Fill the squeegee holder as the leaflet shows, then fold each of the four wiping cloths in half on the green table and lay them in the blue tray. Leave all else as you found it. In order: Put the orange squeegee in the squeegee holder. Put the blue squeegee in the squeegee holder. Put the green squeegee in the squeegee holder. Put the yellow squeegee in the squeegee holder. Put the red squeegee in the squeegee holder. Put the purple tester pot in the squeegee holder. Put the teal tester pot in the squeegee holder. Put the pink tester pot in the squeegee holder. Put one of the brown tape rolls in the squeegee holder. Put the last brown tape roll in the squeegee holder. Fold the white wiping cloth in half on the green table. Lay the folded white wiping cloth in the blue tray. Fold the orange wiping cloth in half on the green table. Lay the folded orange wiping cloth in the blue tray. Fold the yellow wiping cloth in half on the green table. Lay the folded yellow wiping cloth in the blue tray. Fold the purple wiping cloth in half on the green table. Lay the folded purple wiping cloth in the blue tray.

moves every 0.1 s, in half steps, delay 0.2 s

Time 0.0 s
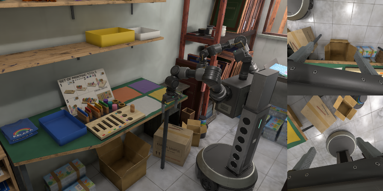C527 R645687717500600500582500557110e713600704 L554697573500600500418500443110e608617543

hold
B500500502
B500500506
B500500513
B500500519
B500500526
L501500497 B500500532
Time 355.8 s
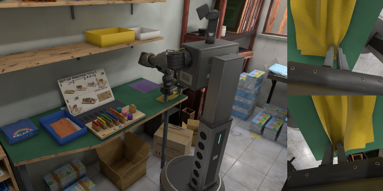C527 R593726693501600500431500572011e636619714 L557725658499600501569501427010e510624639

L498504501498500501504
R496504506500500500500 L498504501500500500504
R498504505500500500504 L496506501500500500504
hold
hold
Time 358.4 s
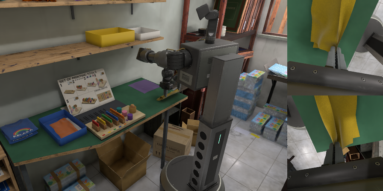C527 R591712694499600500429500571003e637610716 L555712659500600500571500429003e506615639

R499434464499510498500e486452497 L486434480500510500500e486470492
R501434463499510498500e489452498 L485432478500512500500e479444491
R501432463500512500500 L486432480499512498500
R500430468500512500500 L486430482499512498500e485412489
R498430468499510498500 L487430484497510499500e493414488
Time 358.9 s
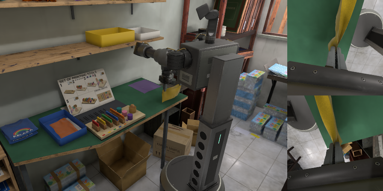C527 R590696686500600501436499577003e635599716 L552696654500600501564501423003e501604637

R495430470499510498500 L485430484498510501500
R495434472499510498500 L485434484498510501500
R496438474500510500500e488438485 L485438489500510500500
R498446477500508500500e489430483 L487446490500508500500
R497454482500506500500e492440484 L490454491498506501500
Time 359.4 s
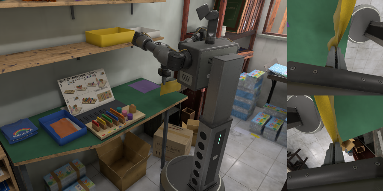C527 R590679678500600501443500582003e632586714 L549679650500600500557500418003e497585633

R499464486499506498500e495458487 L493462492498506501500
R499472487 L494470496
R501480491498504501500 L496480495500504500500
R499488496 L497490497500502500500
L499496498
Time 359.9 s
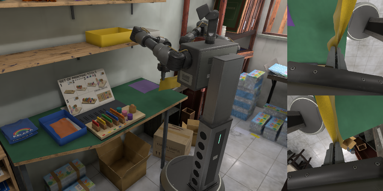C527 R589669674500600501447500585003e630574710 L546669648500600500553500415003e495575629

hold
hold
hold
hold
hold
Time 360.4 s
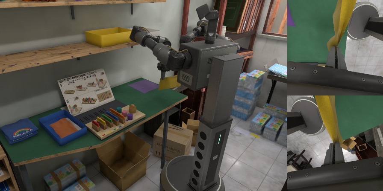C527 R589668674499600500448500585003e631573710 L546668648500600500553500415003e494574628

hold
hold
hold
hold
hold
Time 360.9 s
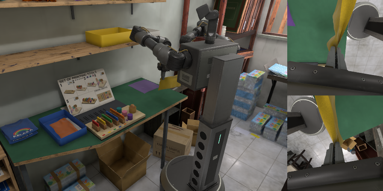C527 R589668674499600500448500585003e631573710 L546668648500600500553500415003e494574628

hold
L500500500
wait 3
B500500504
B499500510
B499500517
B498500523
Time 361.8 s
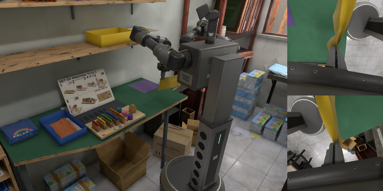C527 R588668674499600500447500585003e630573710 L546668648500600500553500415003e494574628

B498500530
R499500498 B498500536
L499500496 B497500541
B496500548
B496500553
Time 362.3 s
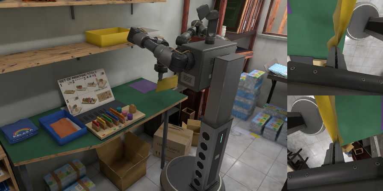C527 R579668669499600500438500579003e618573710 L539668639500600500562500421003e490574616

R499498498 B496500559
B496500563
B495500567
B495500571
B495500575
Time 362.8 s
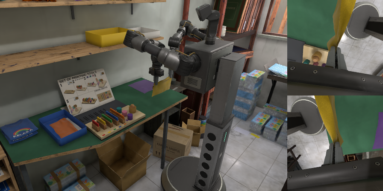C527 R561668657499600500423500564003e592573705 L529668619500600500577500436003e486574587

R501500497502498499500 B494500577
L499500498 B494500580
B494500582
B494500584
B494500586
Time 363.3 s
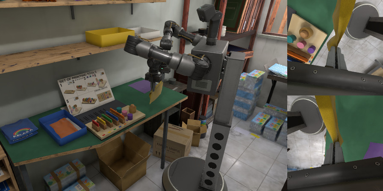C527 R543668635500600500408500539003e559573690 L523668589500600500592500461003e491574547

B494499587
B494499586
B494500585
L502498499 B494500584
B494500583
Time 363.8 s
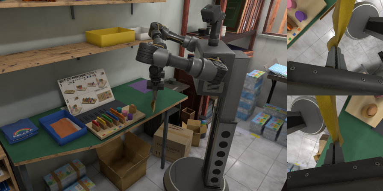C527 R530668606500600500400500508003e528573663 L526668556500600500600500492003e509574506

B494500582
B494500579
B494500576
B494500572
B495500569
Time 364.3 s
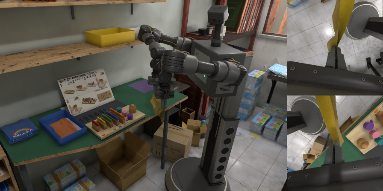C527 R527668576500600500403500478003e508573630 L538668527500600500598500522003e537574474

B496500564
B496500559
L498500501 B496500554
B496500548
B496500543
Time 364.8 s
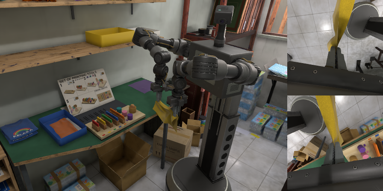C527 R532668552500600500411500455003e500573599 L554668507500600500589500545003e567574455

B497500537
R499500503 B498500531
B498500524
L498500501 B498500518
R500500504500502500500 L499500503 B499500511
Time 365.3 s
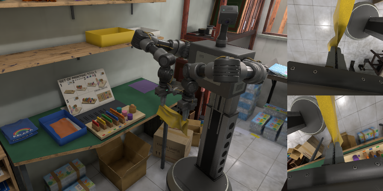C527 R537668539499600500418500442003e499573579 L566668498500600500582500557003e587574448

R500498504 B500500505
B503500501
B508500499
B514500499
B520500499
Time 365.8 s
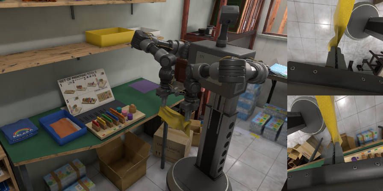C527 R538668536499600500420499441003e499573574 L568668496500600500580500560003e592574446

B526500498
B532500498
B538500498
B543500499
B549500499
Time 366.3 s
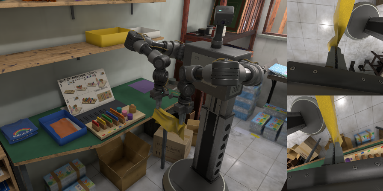C527 R527668528499600500420499441003e489573567 L557668488500600500580500560003e583574439

B553500500
B557500500
B560500500
B564500500
B567500501
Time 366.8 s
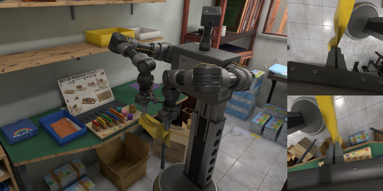C527 R505668512500600500420500441003e468573552 L534668471500600500580500560003e561574423

B569500501
B571500501
B572500500
B573500500
B573500501
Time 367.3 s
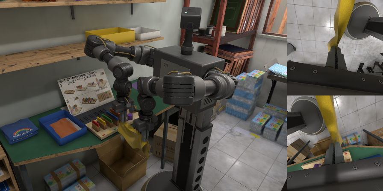C527 R475668489500600500420500440003e438573530 L504668449500600500580500560003e532574402

B572500501
B571500501
B571500500
B570500500
B567500501
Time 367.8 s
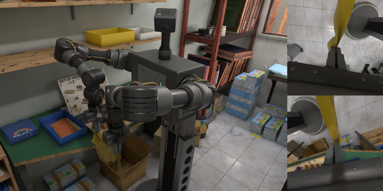C527 R443668466500600500420500440003e407573506 L473668426500600500580500560003e500574378

B564500501
B560500500
B556500500
B552500501
B547500501
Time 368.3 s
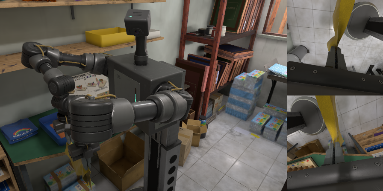C527 R415668445500600500420500440003e378573485 L445668405500600500580500560003e472574357

B542500500
B537500500
B532500500
B525500500
B520500500
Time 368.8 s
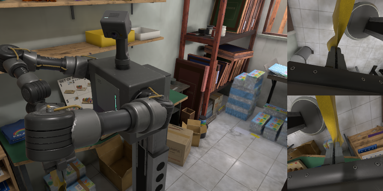C527 R396668431500600500420500440003e358573470 L426668391500600500580500560003e452574343

B513500501
B507500501
B502500499
B500500493
B499500484
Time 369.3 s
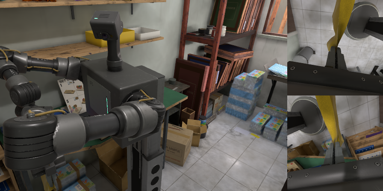C527 R390668427500600500420500440003e351573465 L420668386500600500580500560003e445574337

B500500474
L496500501 B500500466
R497502503 B500500458
B500500451
B500500443
